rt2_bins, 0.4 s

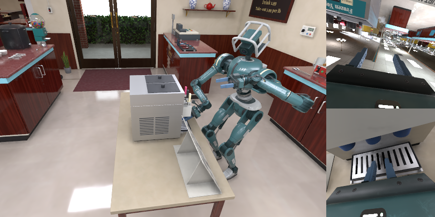R 513 -37 70, 77 -21 -61, -27 -96 0, 24. L 485 249 501, 93 -34 -16, 34 94 0, 75. Base. Camera 1236 1056 944, -36 -77 -52, -91 40 3

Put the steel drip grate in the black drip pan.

0 69 145 155 127 128 128 65 128 128 128 128 128 128 1 128 128 128
